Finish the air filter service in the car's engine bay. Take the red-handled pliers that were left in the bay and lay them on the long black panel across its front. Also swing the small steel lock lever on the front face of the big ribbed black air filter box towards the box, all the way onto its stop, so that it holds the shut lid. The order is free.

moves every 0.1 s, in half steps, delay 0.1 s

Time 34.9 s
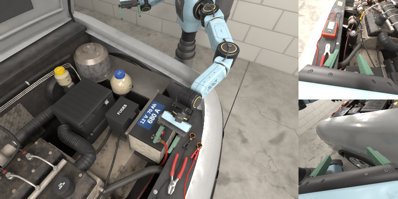C551 R471649542516554417401505484110e493670635 L509665324449560438423500564057e585629415

L421492562500538500490
L426496564500536500500
L430496569500536500491
L432498577500536500500
L435498584500536500491
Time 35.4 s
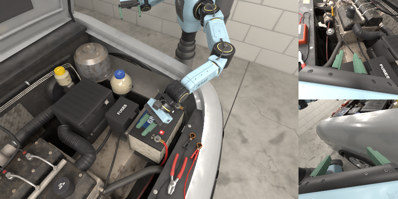C551 R471650542516554417401505484110e493670635 L488663341432560459448500586028e580629415

L441498593502534499500
L448498594502532499492
L452500597500532500500
L454502598500534500496
L456500597502534499500
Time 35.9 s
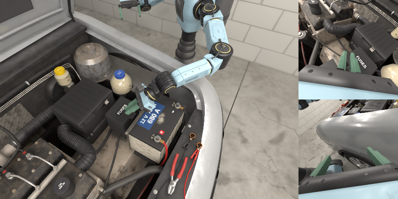C551 R471649542516554417401505484110e493670635 L474662363423561479474501597011e579629415

L460500591502530499495
L469502571502522499500
L477500550500516500500
L487500525500510500500
hold
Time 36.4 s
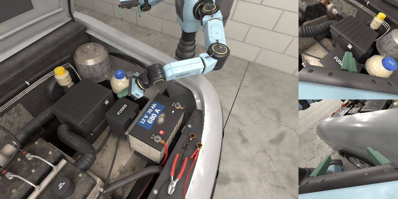C551 R471650542516554417401505484110e493670635 L463663387421561501501500600000e575631415

L500500500
hold
L499502498
L489520494e486502502
L477542488e469510505
L466560483e454520510
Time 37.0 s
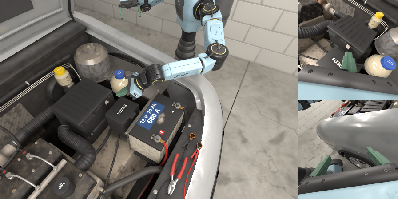C551 R471649542516554417401504484110e493670635 L462664387421561502503500600000e574631416

L463570482
L463560491
L464542503
L467524510
L470510516
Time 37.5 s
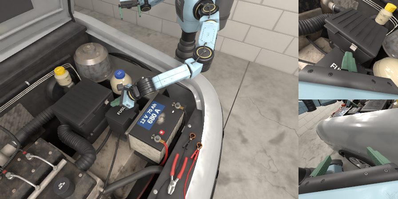C551 R471649542516554417401504484110e493670635 L452679385421561502503500600000e561637419

L473502517
L472500520
L470506520
L468508521
L471508518
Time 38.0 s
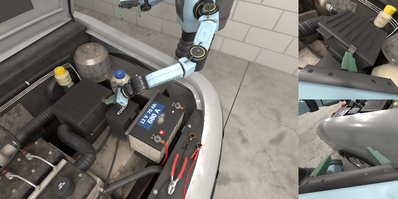C551 R471649543516554417401504484110e493670635 L445680389421561502502500600000e554638422

L466506522
L466506522
hold
hold
L487500510
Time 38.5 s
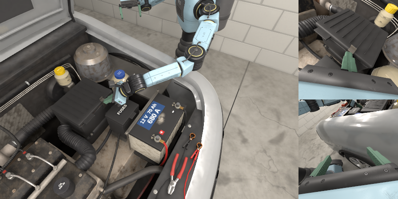C551 R472649542515554417401504484110e493670635 L444680389422562501502501600000e552638422

L505492498
L523470487
L536440482501500502532
L545426482
L544420491500500500540
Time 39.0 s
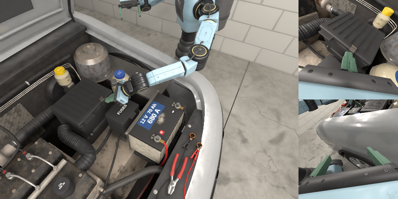C551 R471650543516554417401505484110e493670635 L447676388421562502503500600000e558635420

L547420496500500500540
L548426498500500500540
L539446500500500500540
L529462500
L513480500
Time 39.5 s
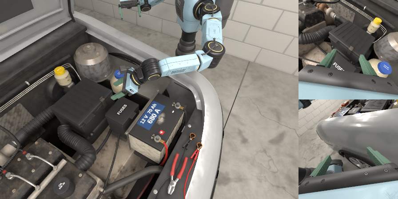C551 R471649542516554417401505484110e493670635 L459655386421561502502500600071e571628416

hold
hold
hold
hold
hold
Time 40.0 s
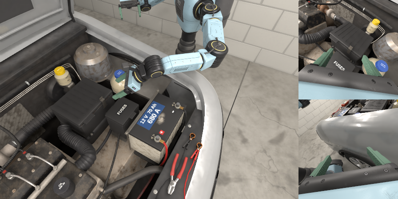C551 R471650542516554417401505484110e493670635 L462652386421562502502500600090e572627416

hold
hold
hold
hold
hold
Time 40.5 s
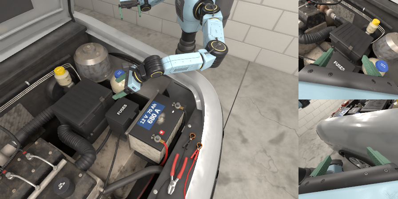C551 R471649542516554417401505484110e493670635 L462652386421561502502500600090e572627416

done
